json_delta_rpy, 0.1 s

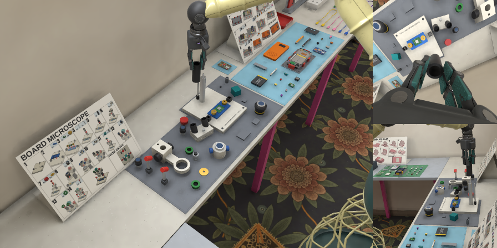R 873 -407 286, 1 1 -100, 95 31 1, 34. Camera 677 793 1204, 13 -67 -73, -98 -20 0

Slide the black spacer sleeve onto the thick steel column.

{"arm": {"position": {"x": -5.1, "y": -14.9, "z": 3.6}, "rotation": {"roll": 0.0, "pitch": 0.0, "yaw": 6.4}, "grip": 0.25}}
